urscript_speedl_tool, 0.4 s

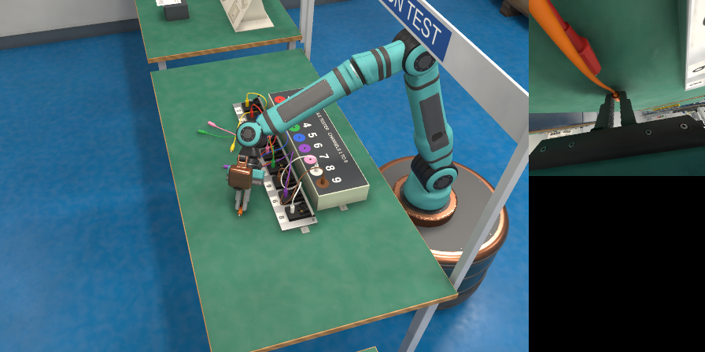R -74 1145 966, -15 69 -71, 98 0 -21, 12. Base. Camera 1962, 0 72 69, 100 0 0

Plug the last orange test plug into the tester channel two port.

speedl(in_tool([-0.085, 0.005, -0.161, 0.14, -0.03, -0.31]), a=5)
rq_move(255)
set_base([0.000, 0.000, 0.000])
